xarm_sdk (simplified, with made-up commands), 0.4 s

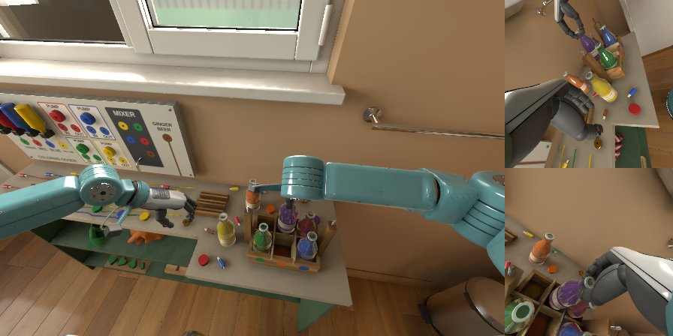R 461 -47 211, 0 -2 -100, 98 -18 0, 18, tips 15 29 124, 21 62 126, 4 63 125. L 388 258 153, 0 0 -100, -59 81 0, 36, tips 15 -22 124, 21 -72 126, 4 -72 126. Base. Camera 127 12 639, 72 10 -69, 14 -99 0
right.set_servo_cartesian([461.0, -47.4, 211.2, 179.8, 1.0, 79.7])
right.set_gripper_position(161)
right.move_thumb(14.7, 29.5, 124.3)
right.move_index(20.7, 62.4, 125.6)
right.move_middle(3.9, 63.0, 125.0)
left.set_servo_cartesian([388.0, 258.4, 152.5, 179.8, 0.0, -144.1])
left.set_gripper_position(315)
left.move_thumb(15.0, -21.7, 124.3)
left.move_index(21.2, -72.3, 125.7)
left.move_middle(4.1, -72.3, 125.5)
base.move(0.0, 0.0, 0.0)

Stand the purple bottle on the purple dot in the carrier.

right.set_servo_cartesian([461.3, -47.6, 168.2, 179.7, 1.0, 79.7])
right.set_gripper_position(33)
right.move_thumb(16.3, 45.2, 119.5)
right.move_index(20.1, 51.8, 122.3)
right.move_middle(4.3, 58.5, 123.3)
left.set_servo_cartesian([387.9, 258.4, 152.6, 179.8, 0.0, -144.1])
left.set_gripper_position(314)
left.move_thumb(15.1, -21.0, 124.3)
left.move_index(21.1, -72.2, 125.7)
left.move_middle(4.1, -72.2, 125.5)
base.move(0.0, 0.2, 0.0)
